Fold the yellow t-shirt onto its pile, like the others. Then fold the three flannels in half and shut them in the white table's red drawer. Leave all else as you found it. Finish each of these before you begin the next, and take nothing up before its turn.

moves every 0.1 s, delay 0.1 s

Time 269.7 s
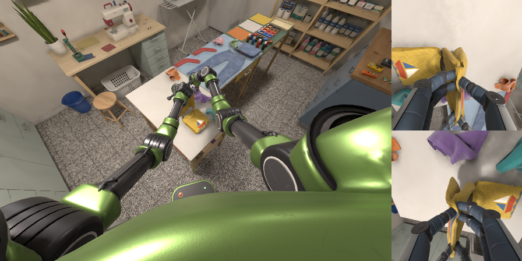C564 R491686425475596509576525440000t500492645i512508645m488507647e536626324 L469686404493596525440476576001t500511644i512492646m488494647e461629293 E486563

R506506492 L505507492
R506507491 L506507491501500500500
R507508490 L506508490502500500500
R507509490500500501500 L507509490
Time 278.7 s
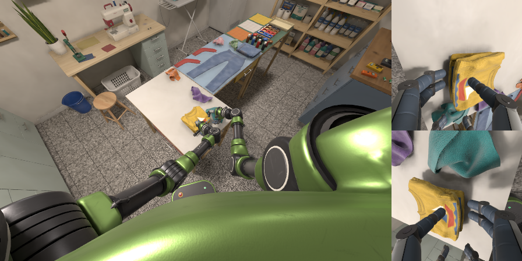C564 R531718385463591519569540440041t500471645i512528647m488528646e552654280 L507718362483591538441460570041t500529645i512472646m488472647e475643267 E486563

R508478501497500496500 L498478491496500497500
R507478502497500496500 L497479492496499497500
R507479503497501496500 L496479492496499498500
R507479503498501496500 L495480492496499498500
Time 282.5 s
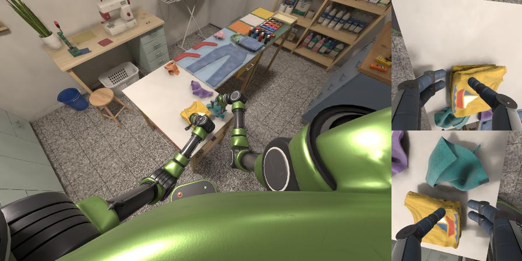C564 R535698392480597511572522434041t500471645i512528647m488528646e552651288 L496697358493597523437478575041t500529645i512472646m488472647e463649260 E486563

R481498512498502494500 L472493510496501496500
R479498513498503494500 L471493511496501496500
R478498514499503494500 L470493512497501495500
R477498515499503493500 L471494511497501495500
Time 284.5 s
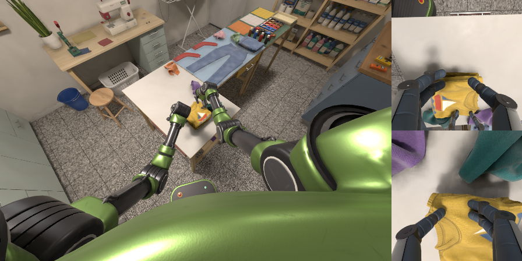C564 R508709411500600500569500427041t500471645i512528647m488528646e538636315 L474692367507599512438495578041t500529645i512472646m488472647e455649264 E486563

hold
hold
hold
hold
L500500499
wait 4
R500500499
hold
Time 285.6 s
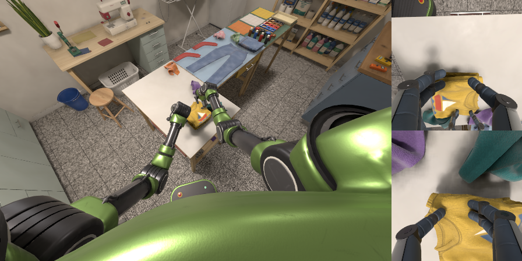C564 R508709411500600500569500427041t500471645i512528647m488528646e538636315 L474693367507599512438495578041t500529645i512472646m488472647e455649264 E486563

R500501499
hold
R499501499
hold
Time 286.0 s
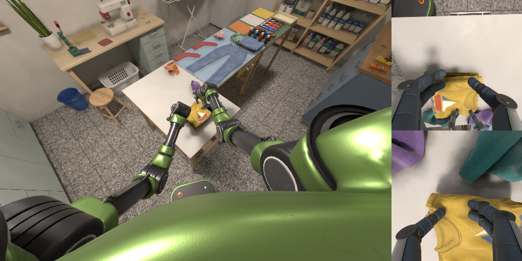C564 R508710411500600500569500427041t500471645i512528647m488528646e538636315 L474693367507599512438495578041t500529645i512472646m488472647e455649265 E486563

R499501499
hold
hold
Ri500499500
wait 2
Rm500499501
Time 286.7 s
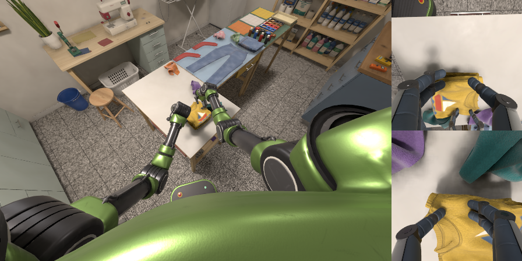C564 R508710412500600500569500427040t500471645i512528647m488528647e538635316 L474693367507599512438495578041t500529645i512472646m488472647e455649265 E486563

R500500498
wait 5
R499500498500499501500m500500499
R498500497500498501500
R497500496500496500500
R496500495500496500500
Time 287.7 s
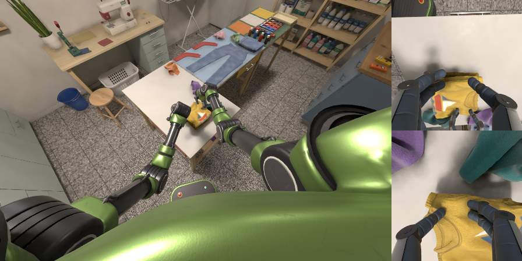C564 R508710411500600500569500428040t500471645i512528647m488528646e538635315 L474693367507599512438495578041t500529645i512472646m488472647e455649265 E486563

R496500494500496500500i500501500
R496500494500496500500
R496501494500495500500
R496501494500495500500m500501501
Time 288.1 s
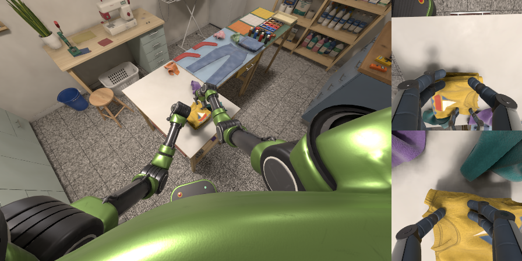C564 R507710410500600500573500431040t500471645i512528646m488527646e538636315 L474693367507599512438495578041t500529645i512472646m488472647e455649265 E486563

R496500494500496500500
R496500494500496500500m500502501
R496501493500496500500
R497501493500496500500
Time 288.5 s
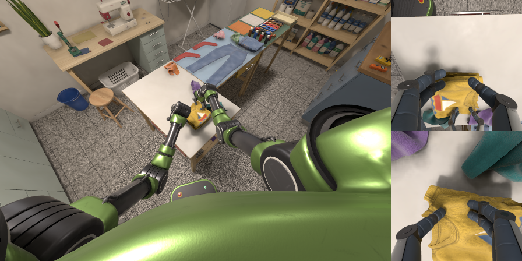C564 R506710409500600500576500435040t500471645i512528646m488527647e537636314 L474693367507599512438494578041t500529645i512472646m488472647e455649265 E486563

R497501493500496500500
R497501493500496501500
R496501493500496501500
R497500494500496500500
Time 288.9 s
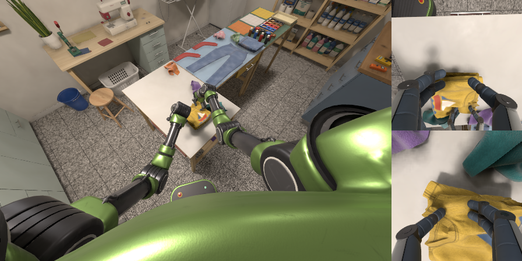C564 R505711407500600500579500438040t500471645i512528646m488527647e537637313 L474693367507599512438495578041t500529645i512472646m488472647e455649265 E486563

R497500495500497500500
hold
Rm500503501
Ri500500501
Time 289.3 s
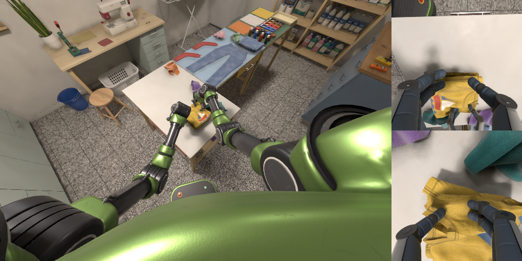C564 R505711406500600500581500441040t500471645i512528646m488527647e537637313 L474693367507599512438495578041t500529645i512472646m488472647e455649265 E486563

hold
R500501498
Rm500502500
hold
hold
hold
hold
hold
Ri500501500m500503501
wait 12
Ri500500499
hold
hold
hold
Ri500500501
hold
hold
hold
hold
hold
hold
hold
hold
hold
Ri500500501
hold
hold
hold
hold
hold
hold
hold
hold
R500496498
R500491498
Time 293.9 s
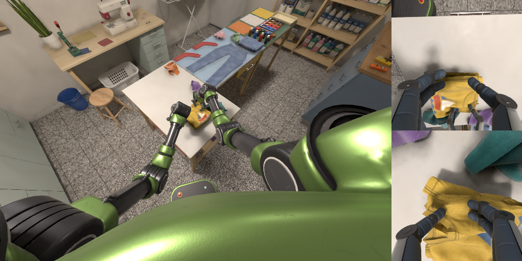C564 R505711406500600500581500442040t500471645i512528647m488528647e537637313 L474693367507599512438494578041t500529645i512472646m488472647e455649265 E486563

R500486498i500500499m500502500
R500483499
R501484500500501500500m500499499
R502485501500502500500m500498500
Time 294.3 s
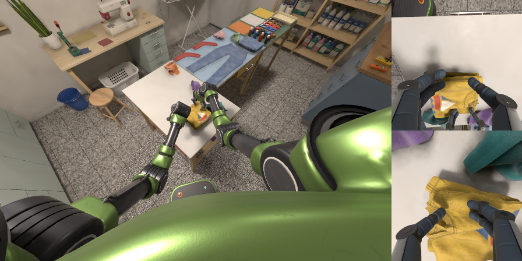C564 R505707406500600500581500442041t500471645i512528646m488530647e538638312 L474693367507599512438495578041t500529645i512472646m488472647e455649264 E486563

R504486504500504500500
R507487507500504500500m500499500
R510488511500505500500
R512489513500505500500
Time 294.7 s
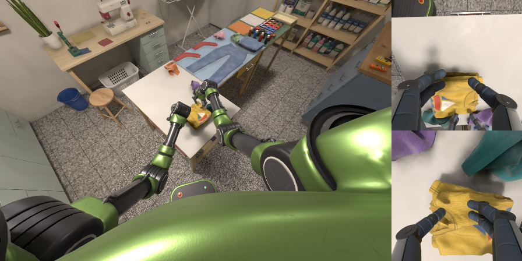C564 R506703408500600500579500439040t500471645i512528646m488528647e538638312 L474693367507599512438495578041t500529645i512472646m488472647e455649265 E486563

R513492514500505500500
R514494515500505500500
R514496515
R513497515
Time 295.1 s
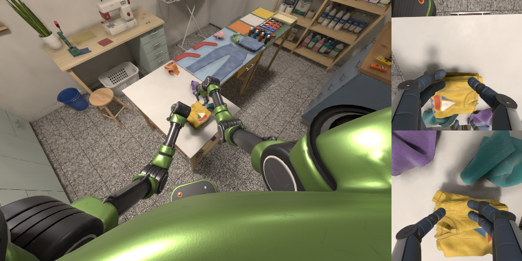C564 R510701413500600500575500434040t500471645i512528646m488528647e539635316 L474693367507599512438495578041t500529645i512472646m488472647e455649264 E486563

R512498515
R512499514
R511499512
R509498510
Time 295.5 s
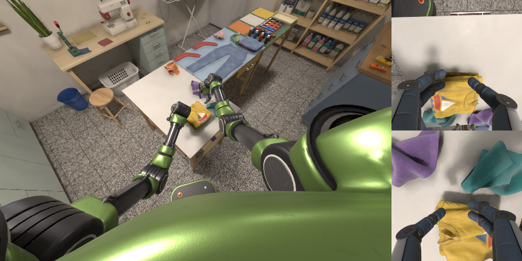C564 R514700418500600500575500434040t500471645i512528646m488528647e540631321 L474693367507599512438494578041t500529645i512472646m488472647e455649264 E486563

R506499506
R503498503
hold
hold
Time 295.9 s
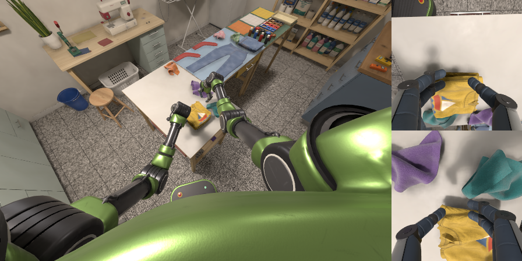C564 R516700420500600500575500434040t500471645i512528646m488528647e541628324 L474693367507599512438494578041t500529645i512472646m488472647e455649264 E486563

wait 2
Re500502502 Le501503503
R500498499e500507501 Le501507503
Re500513500 L500498499e501512504
Re500518500 Le501516505
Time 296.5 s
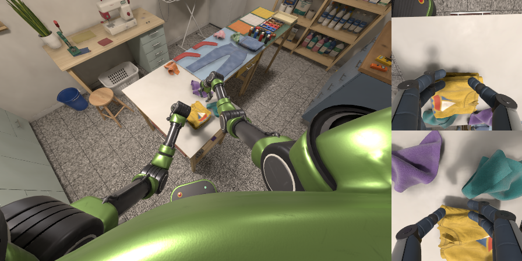C564 R516699420500600500575500434040t500471645i512528646m488528647e541628324 L474691367507599512438494578041t500529645i512472646m488472647e455648265 E486563

Re500522499 Le502519506
Re500525500 Le502522506
Re500526500 L499499499e502523507
Re500526501 Le502523507
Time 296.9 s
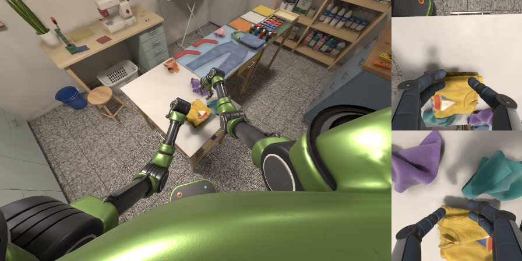C564 R517692420500600500575500434040t500471645i512528646m488528647e541628323 L474684367506599512438494578041t500529645i512472646m488472647e455647266 E486563

Re500524502 Le502522508
R499499498e499522502 Le502520508
Re499518503 Le502517507
Re499514503 Le502514506
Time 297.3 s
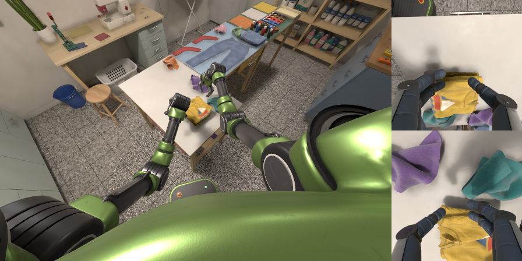C564 R516684420500600500575500434040t500471645i512528646m488528647e541629323 L474676367507599512438494578041t500529645i512472646m488472647e456647267 E486563

L500500499
hold
hold
hold
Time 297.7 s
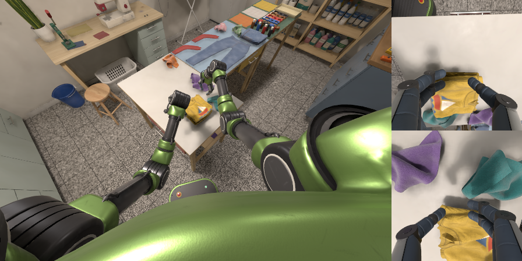C564 R516680420500600500575500434040t500471645i512528646m488528647e541629323 L474673367507599512438495578041t500529645i512472646m488472647e456647269 E486563

R500501501500498500500t500505500i500496500m500495500
R499503504500497500500i500497500m500496500
R499506506500495500500t500507499i500495500m500494499
R499508507500494500500t500502500i500498500m500497500
R499511508500493500500t500504500i500496500m500495500
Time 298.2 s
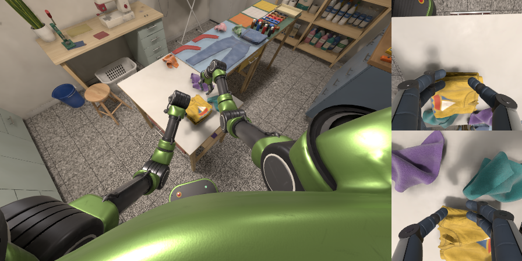C564 R516681422500600500577500436032t500475645i512525646m488524646e541628324 L474673367507599512438494578041t500529645i512472646m488472647e456647269 E486563

R498512509501492500500t500503501i500496501
R498514507500491500500t500504500m500496500
R498515506501491500500t500501500i500499500m500499500
R499517504500492500500t500510496i500492497m500492497
